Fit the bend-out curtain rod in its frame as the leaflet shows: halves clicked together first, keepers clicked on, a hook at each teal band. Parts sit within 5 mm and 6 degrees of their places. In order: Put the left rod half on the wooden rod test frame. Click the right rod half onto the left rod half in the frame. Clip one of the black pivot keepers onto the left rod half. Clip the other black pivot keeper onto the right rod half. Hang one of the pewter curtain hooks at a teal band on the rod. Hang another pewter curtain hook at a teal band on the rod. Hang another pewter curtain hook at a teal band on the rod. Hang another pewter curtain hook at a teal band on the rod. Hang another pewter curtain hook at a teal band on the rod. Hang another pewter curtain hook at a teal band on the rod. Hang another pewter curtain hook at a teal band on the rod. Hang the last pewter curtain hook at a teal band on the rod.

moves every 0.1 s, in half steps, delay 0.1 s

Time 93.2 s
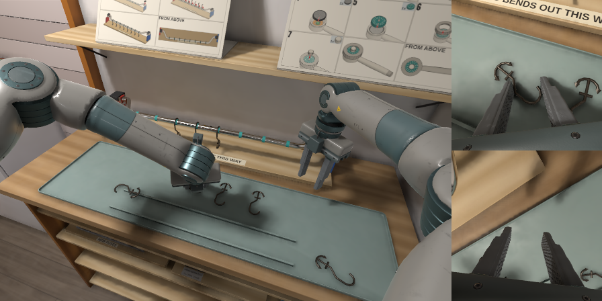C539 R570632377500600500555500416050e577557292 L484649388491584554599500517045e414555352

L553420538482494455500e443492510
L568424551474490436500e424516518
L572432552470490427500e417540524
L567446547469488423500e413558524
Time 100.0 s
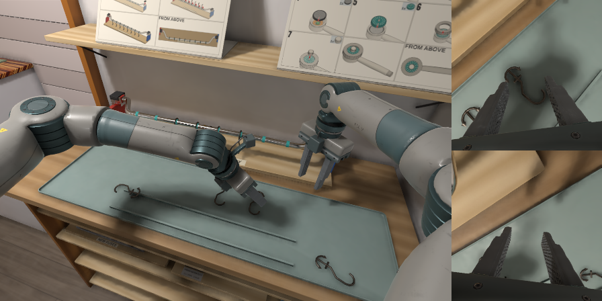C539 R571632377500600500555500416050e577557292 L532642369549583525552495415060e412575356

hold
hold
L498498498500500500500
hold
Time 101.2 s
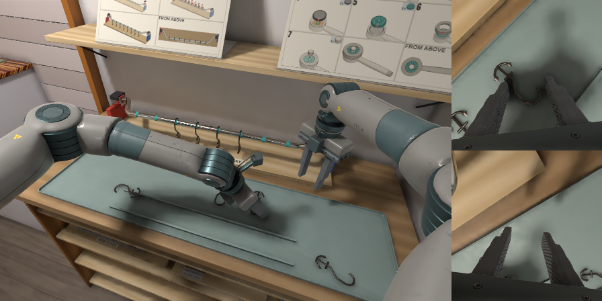C539 R570632377500600500555500416050e577557292 L533651368547584528551500414060e418578355

L498502498500500500460
L498502498500500500490
L496486501500500500490
L497460503498498498490
L499432523486490491500
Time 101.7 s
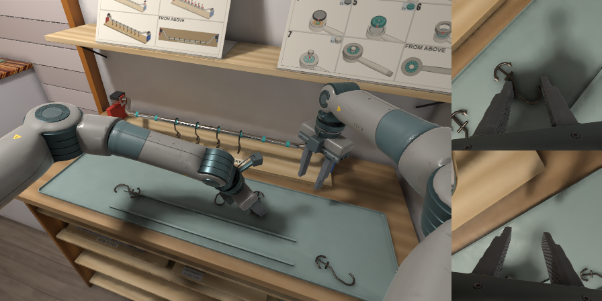C539 R570632377500600500555500416050e577557292 L533650368547584528551500414045e418578355

R497496497 L499416551467478478500
L500416578448466466500
L500426586436458460500
L500440580432454459500
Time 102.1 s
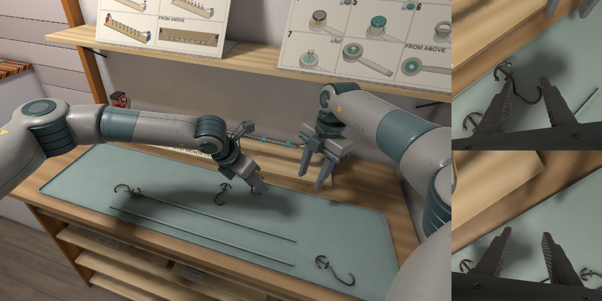C539 R570632377500600500555500416050e578557292 L533636377555582517562474426045e413576356

L502450567432452461500
L501458555432452461500
L502466547433450463500
L501472543431448465500
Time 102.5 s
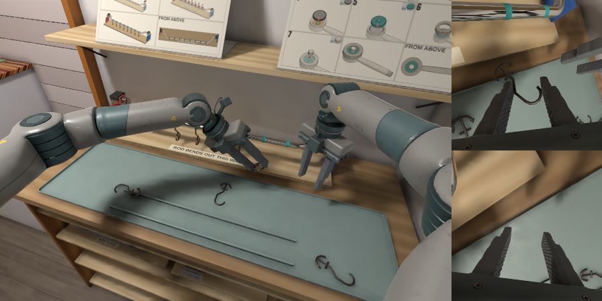C539 R571632377500600500555500416050e578557292 L534628390571571502567434466045e407585358

L504474538432448467500
L504474536432448469500
L504472538434446469500
L504468540434446469500
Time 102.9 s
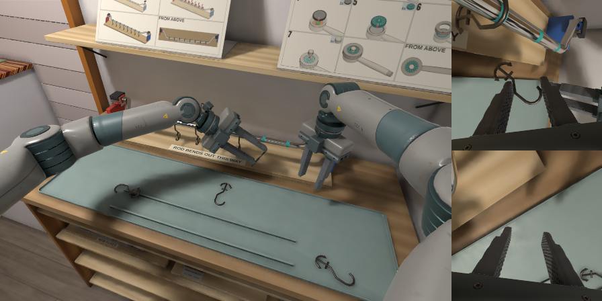C539 R570632377500600500555500416050e578557292 L535623397583555500554418519045e403594358

L505464544436446469500e484512499
L506470548445452473500e500504502
L507484552461464482500e514508497
L507498542477478488500
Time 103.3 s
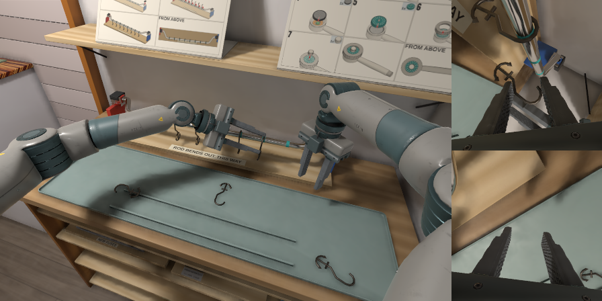C539 R570632377500600500555500416050e578557292 L536618406590541510527427562045e400596358

hold
L500500508
L498498498
hold
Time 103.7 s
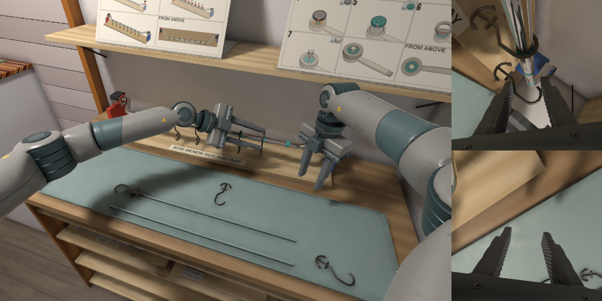C539 R570632377500600500555500416050e578557292 L537619410591539513520430569045e402598358

hold
hold
L500502510498500500500
L503508522
L506514527498500502500
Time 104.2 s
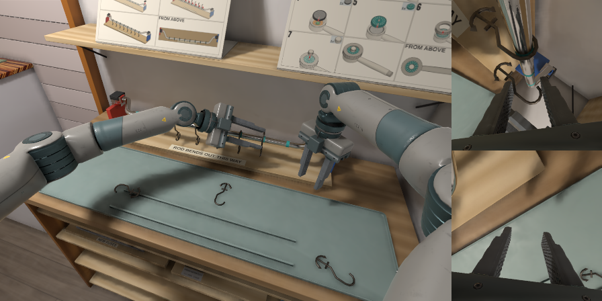C539 R570632377500600500555500416050e578557292 L537619411591539513520431569045e403598358

L505516525
L505518522
L501520516
L500522510
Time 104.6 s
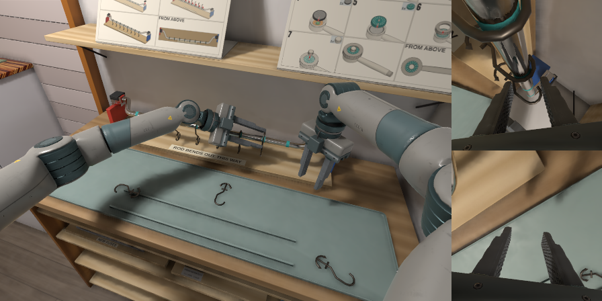C539 R570632377500600500555500416050e578557292 L539623416591541513521431570045e409600356

L499524506
L498516502
hold
hold
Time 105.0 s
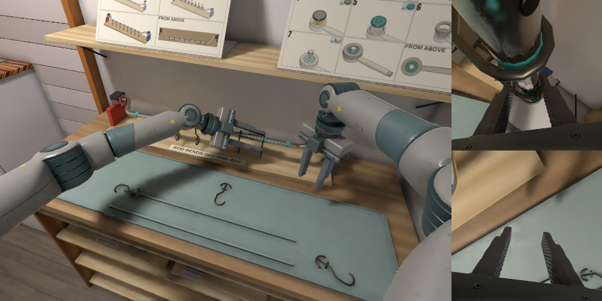C539 R570632377500600500555500416050e578557292 L539627418591540513521431570045e411603355

hold
L495498497500500500515
hold
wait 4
L498496498
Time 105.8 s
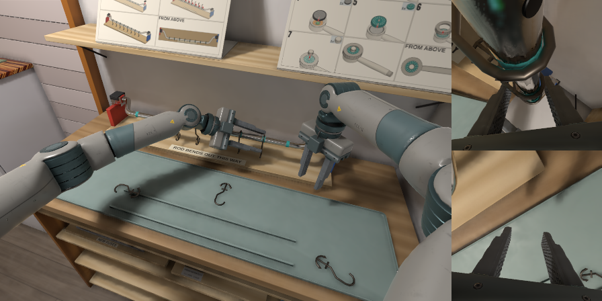C539 R570632377500600500555500416050e578557292 L539627418591540513521431570054e411603355

hold
L486488493
L466474485
L451464473511508506500
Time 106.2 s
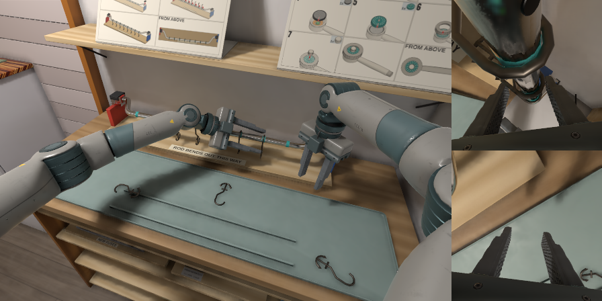C539 R571632377500600500555500416050e578557292 L538626417591541513521431570060e411602356

L453460461532522516500
L461468451551536528500
L465480448562544534500
L463496449567548537500
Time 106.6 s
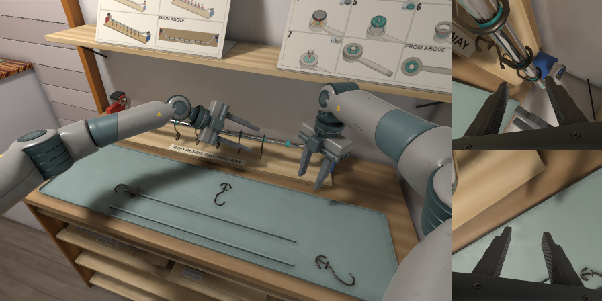C539 R570632377500600500555500416050e578557292 L530620411587548510538422550060e400597358

L461510451567548537500
L457520452566550539500
L455530452566550539500
L454536448566552539500
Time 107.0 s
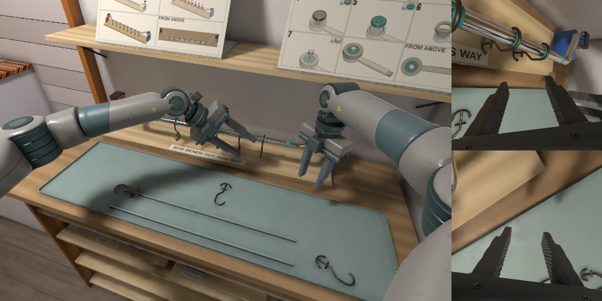C539 R570632377500600500555500416050e578557292 L524622402576564508564423500060e396589359

L452544445564552540500e484462501
L451548441562552540500
L452552437560554541500
L453556430559556539500
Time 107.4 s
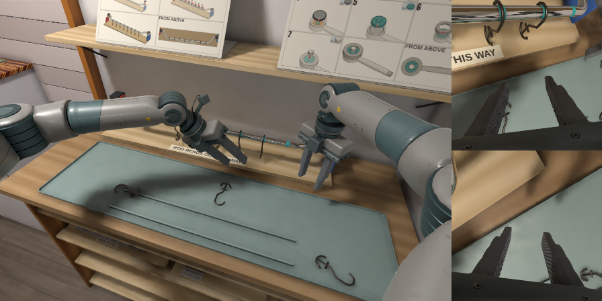C539 R570632377500600500555500416050e578557292 L516631392562577515572451451060e392581359

L453558424557556539500
L460552427550550534500
L468542437541540528500
L478526456526526519500
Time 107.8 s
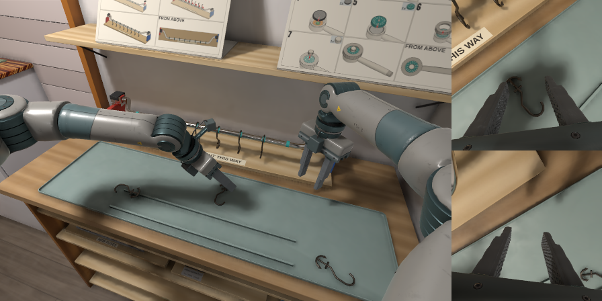C539 R570632377500600500555500416050e577557292 L508641380550583524557489418060e389576359

L489514476513514512500
hold
hold
hold
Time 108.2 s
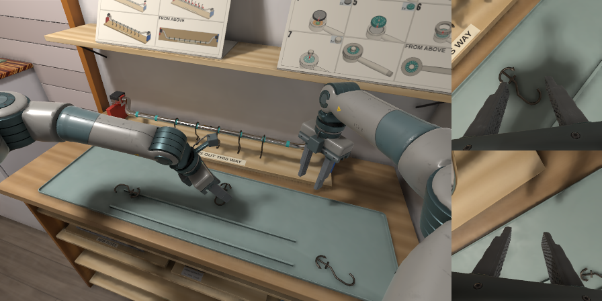C539 R570632377500600500555500416050e577557292 L506644376547584527550500413060e390574359

hold
L497516497
L499534496500498498500
L499542496
L500534498
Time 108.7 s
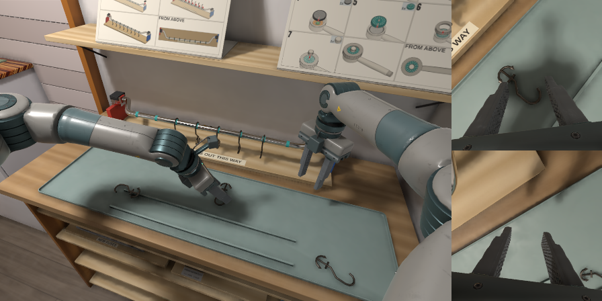C539 R570632377500600500555500416050e577557292 L506646376547584527550500413060e391576359

hold
L498506498502500500460
L498500498502500500460
L498500498500500500460
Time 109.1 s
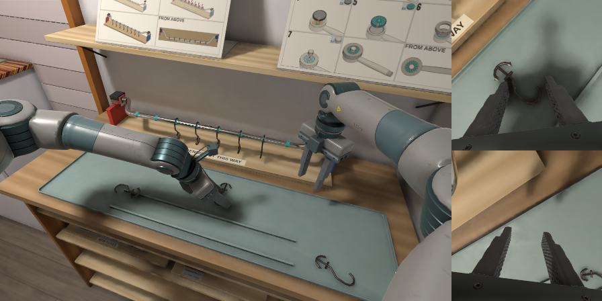C539 R570632377500600500555500416050e577557292 L507651376547584527550500414051e391579359

L498500498500500500490
L498496498500500500490
L498472500498500498490
L503444505493496497500
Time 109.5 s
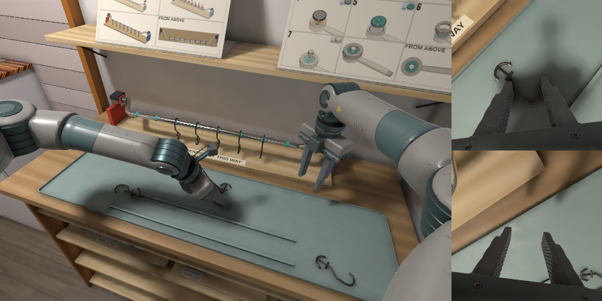C539 R570632377500600500555500416050e577557292 L507651376547584527550500414045e391579359

L526422527474486485500
L551416548456474475500
L570422561440462466500
L576432560432456461500
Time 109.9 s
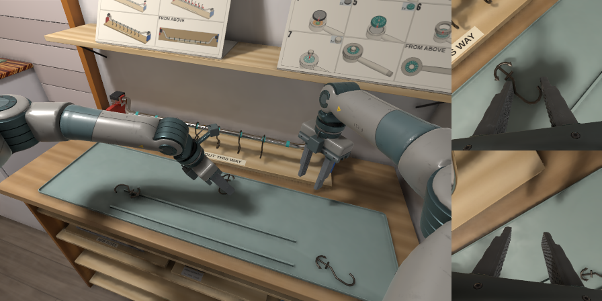C539 R570632377500600500555500416050e577557292 L511640380551584519556485419045e391576359

L573446548431452462500
L570454540431448463500
L567464529434446467500
L567470525434446469500
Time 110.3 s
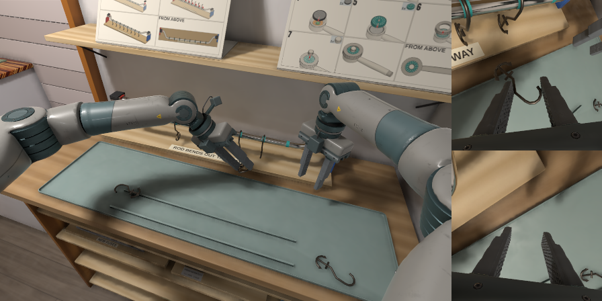C539 R570632377500600500555500416050e577557292 L524629390566575502567442454045e399584359

L568474520434444469500
L567476518432444469500
L567474518434444469500e539528492
L570470520436444469500
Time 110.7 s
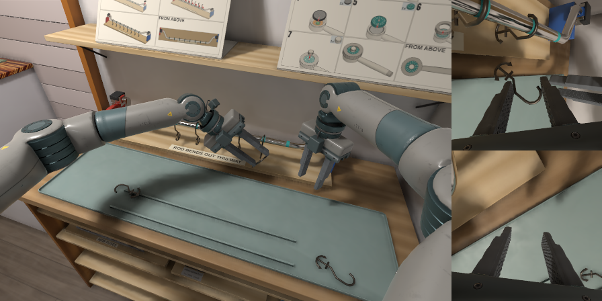C539 R570632377500600500555500416050e578557292 L537624394579561498561421507045e407590358

L571464526438442468500
L570464530440446468500
L557476537454456475500
L543490540470472482500
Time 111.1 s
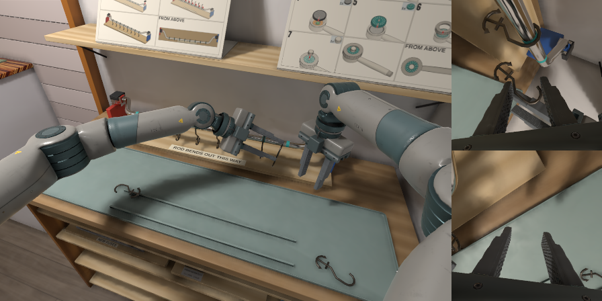C539 R570632377500600500555500416050e578557292 L550619399589545507534424555045e413592356

L523500530486484491500
hold
hold
hold
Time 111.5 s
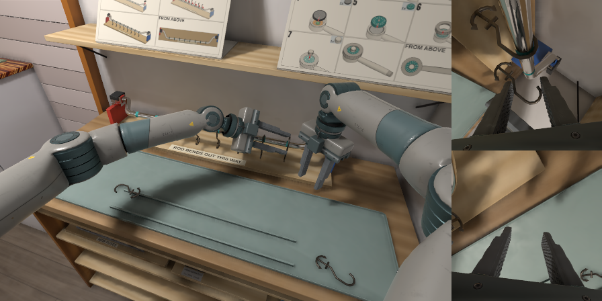C539 R571632377500600500555500416050e578557292 L556619405591539513520431569045e420595354

hold
L500502510
L505508522500502498500
L506514527
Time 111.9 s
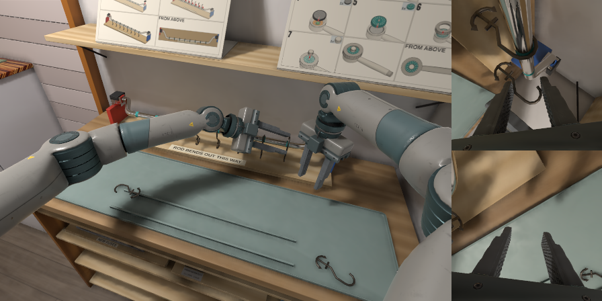C539 R570632377500600500555500416050e578557292 L556619405591539513520430569045e420595354

L503516526
L502516520
L501520514
L500524508
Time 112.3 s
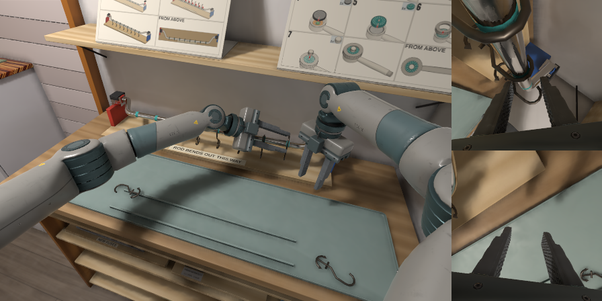C539 R570632377500600500555500416050e578557292 L558622410591539512520431569045e427598351

L499522504
L498514500
hold
hold
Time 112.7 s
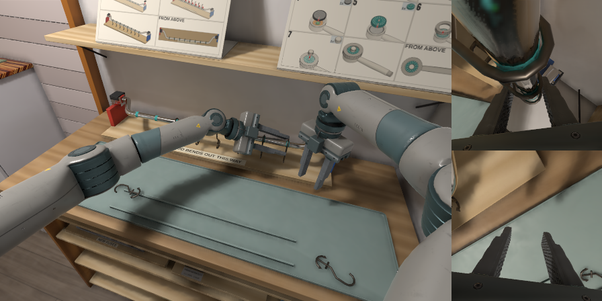C539 R570632377500600500555500416050e578557292 L558626412591539512520431569045e430601350

hold
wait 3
L495496495
hold
hold
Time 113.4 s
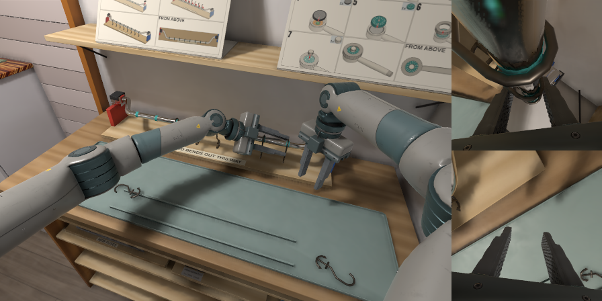C539 R570632377500600500555500416050e578557292 L558627412591539512520431569045e430601350

L495496497
hold
hold
L497496497500500500515
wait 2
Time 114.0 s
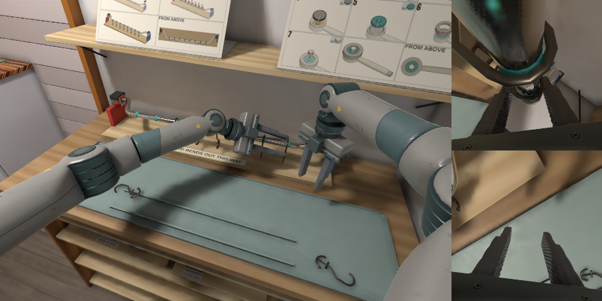C539 R570632377500600500555500416050e578557292 L558626412591539512520431569060e430601350

hold
L484488493
L462476486
L432460469498506511500
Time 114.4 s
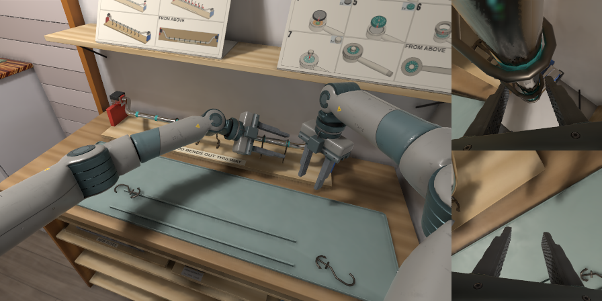C539 R571632377500600500555500416050e578557292 L557626412591539512520431569060e429601350

L401448449494514532500
L376456434491520555500
L351482425489516576500
L337514424490510586500
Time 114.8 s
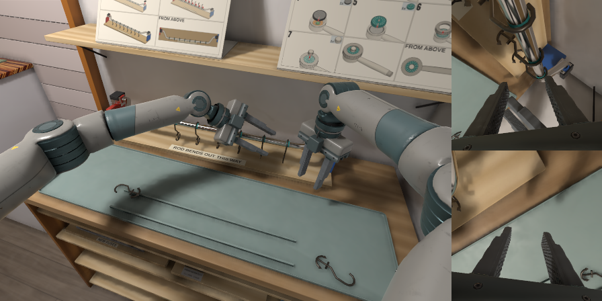C539 R570632377500600500555500416050e578557292 L543619405585553506535437569060e413589357

L327536428491502592500e476382495
L324550433493496593500e498398488
L324552433495490593500e509414484
L342546439497490584500e521436483
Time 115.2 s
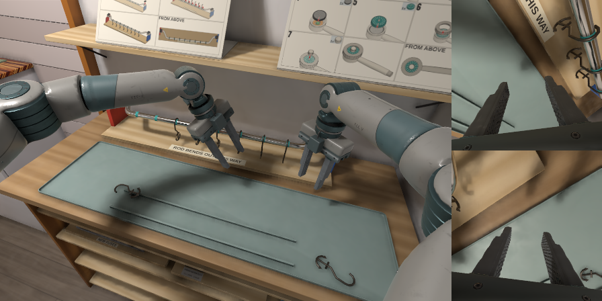C539 R570632377500600500555500416050e578557292 L510626390540592500564472571060e405567357

L371532450498490570500
L411520466498494547500
L453508479500498527500
hold
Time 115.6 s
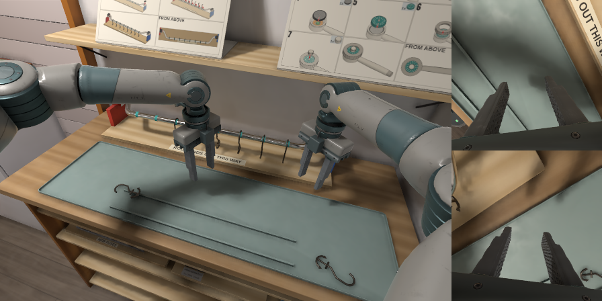C539 R570632377500600500555500416050e578557292 L489632383503600500566498575060e406557355

hold
hold
hold
hold
hold
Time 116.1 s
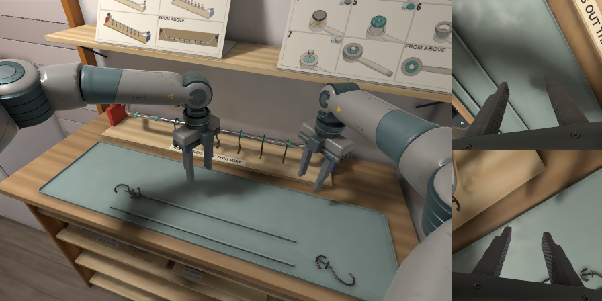C539 R570632377500600500555500416050e578557292 L488632382500600500566500575060e408556354

L500500500
hold
hold
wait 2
B501504498
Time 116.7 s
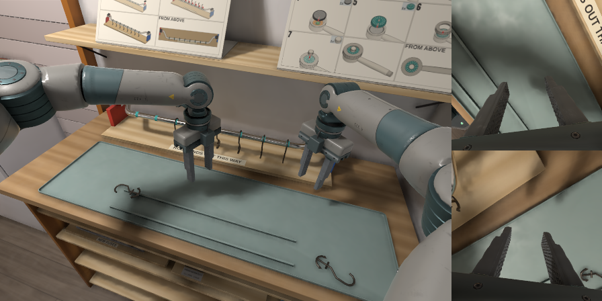C539 R570632377500600500555500416050e578557292 L489632382500600500566500575060e408557354

B503514492
B506528483
B508542475
B511552470
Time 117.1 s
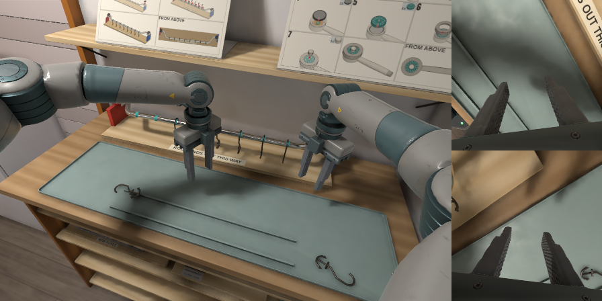C539 R570632376499600500552500415050e574557292 L488632383500600500568500573060e406557358

B512557467
B512556467
B511550469
B509541475
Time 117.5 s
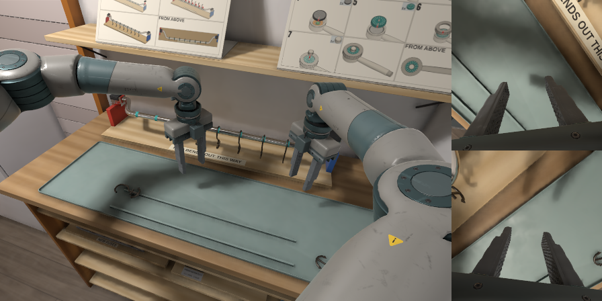C539 R562632376500600500544500410050e559557290 L481632391500600500575500567060e398557372

B506529482
B503514491
hold
hold
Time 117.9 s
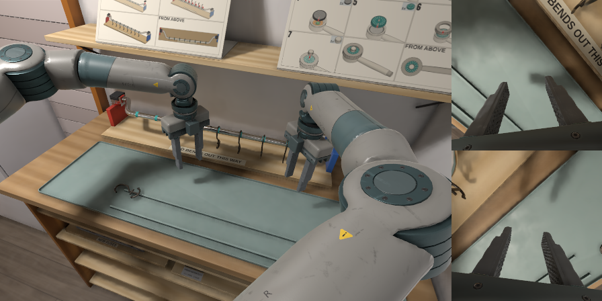C539 R559632375500600500539500408050e551557290 L479632395500600500578500562060e395557381

hold
hold
hold
hold
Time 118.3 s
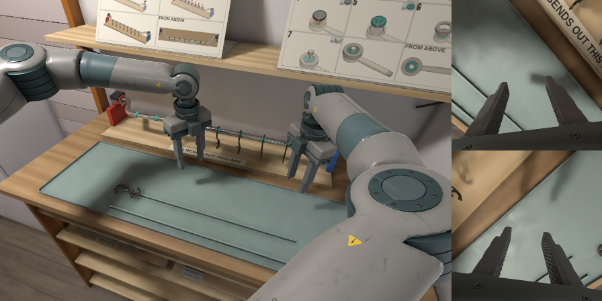C539 R560632374499600500539500408050e552557289 L481632394500600500578500562060e396557381

hold
hold
R506504468498492502540 L468504493503494503490
R515512436495484505540 L432512486506488507500
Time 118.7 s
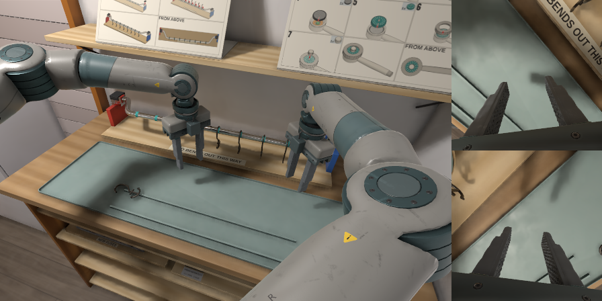C539 R559632375500600500539500408050e551557290 L480632394500600500578500562060e396557381

R529520394490474508540 L389520478508482510500
R535524368488466511527 L363526472509478512500
R540530351486462513500 L344532468509474514500
R541532344487460515500 L340532466511474514500e401482513
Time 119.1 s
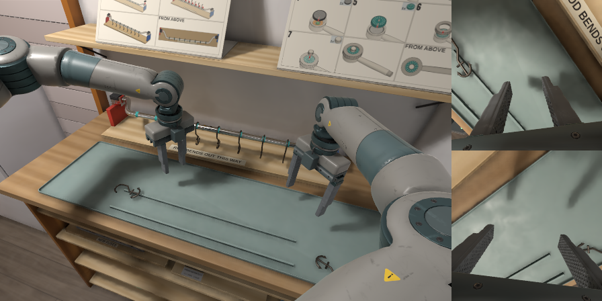C539 R564635359496600495552498414110e559558278 L464636391494600505572501569050e383554384

R543532344487460517500 L340534466512474516500e406482508
R540530352489462517500 L346530469512474516500e415486504
R533524376491468514500 L370526474511478512500e431494502
R523518405492476512500 L400520480508484510500
